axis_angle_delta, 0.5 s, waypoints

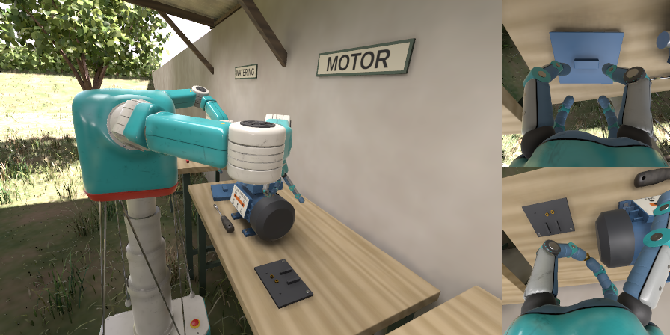R 392 -289 979, 1 1 -100, 78 62 1, 5, tips 0 -10 110, 97 0 107, 0 9 111, -96 0 109. L 383 214 895, 1 0 -100, 63 -78 1, 64, tips 0 38 123, 38 0 123, 0 -39 123, -38 0 123. Base. Camera 80 -885 1291, 35 88 -32, 93 -36 5

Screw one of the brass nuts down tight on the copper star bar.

right position: 5.5 15.7 1.2; rotation: -0.01 0.03 1.00 14.8; gripper: 0.0; thumb: 0.0 1.2 -1.0; index: 0.0 0.0 -0.1; middle: 0.0 -1.8 -1.6; ring: -0.2 0.0 -0.1
left position: 0.0 0.0 0.0; thumb: 0.0 0.0 0.0; index: 0.1 0.0 0.0; middle: 0.0 0.0 0.0; ring: -0.1 0.0 0.0
